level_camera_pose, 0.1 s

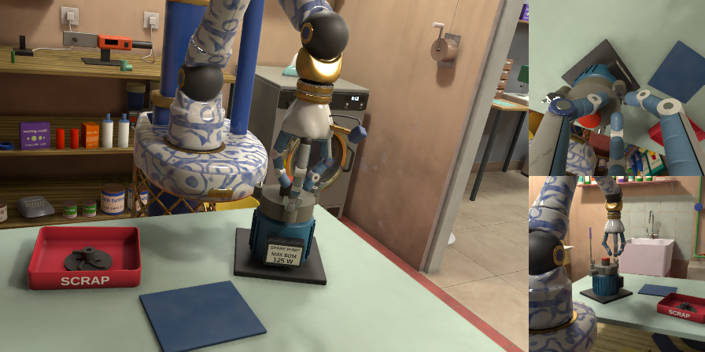R 101 306 788, -1 100 -1, -90 -1 -43, 25, tips 0 -21 146, 18 10 146, -17 10 146. Base. Camera 486, 5 35 93, 99 -14 0
R525577447499600499410499457025t500500500i500500500m500500500 B500500500

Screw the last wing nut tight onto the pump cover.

R526569454499600499408499461026i501500500m499501500
